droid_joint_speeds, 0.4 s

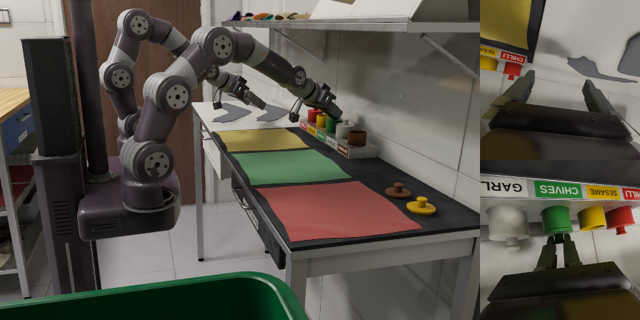R joints -18 23 15 79 -3 7 3, 657 8 941, 79 26 -56, -31 95 0, 18. L joints 13 -19 31 116 -11 -3 11, 482 282 934, 80 17 -58, -21 98 0, 94. Torso joints 483. Base. Camera 1 -1149 1208, 27 91 -31, 96 -29 0

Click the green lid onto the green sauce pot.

[0.00, 0.01, 0.03, 0.01, -0.01, -0.05, 0.01, 1.00, 0.00, 0.00, 0.00, 0.00, 0.00, 0.00, 0.00, 0.00, -0.001, 0.000, 0.000, 0.000]
